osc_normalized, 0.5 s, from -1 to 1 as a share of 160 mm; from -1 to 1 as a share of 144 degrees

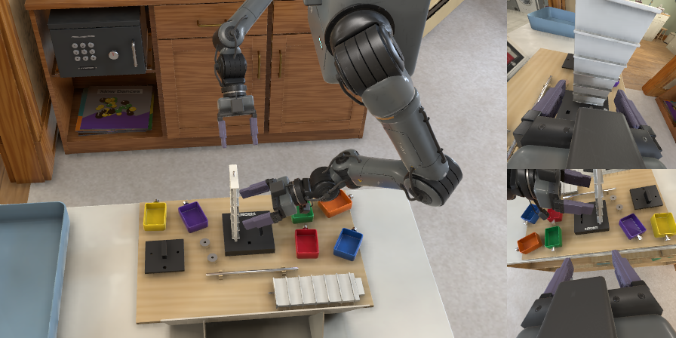R 244 -132 156, -5 71 -71, 100 7 0, 74. L 241 74 118, 93 -1 -36, 0 -100 1, 94. Base. Camera 352 1223 1449, -8 -69 -72, -100 9 1

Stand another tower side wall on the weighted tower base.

[0.000, 0.000, 0.000, 0.000, 0.000, 0.000, -0.57, -0.206, 0.198, -0.030, -0.001, 0.140, 0.000, -0.99, 0.000, 0.000, 0.000]
